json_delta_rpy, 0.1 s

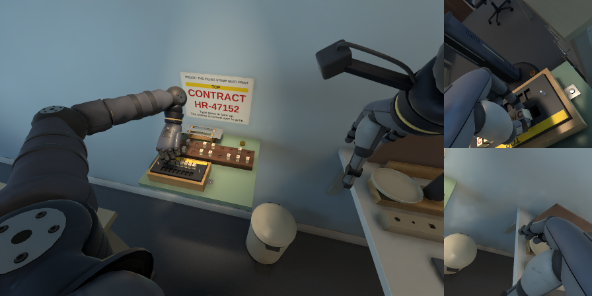R 424 -38 1128, 0 0 -100, 100 0 0, 96, tips 15 -12 123, 21 106 124, 4 106 125, -13 107 122, -28 104 102. L 407 443 871, 0 0 -100, 95 31 0, 3, tips 15 -33 125, 16 -58 126, 7 -44 67, -10 -41 59, -21 -41 54. Camera 121 43 1355, 62 38 -69, 52 -85 0

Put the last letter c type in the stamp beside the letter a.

{"left": {"position": {"x": 0.1, "y": 0.0, "z": -2.4}, "grip": 0.00}}
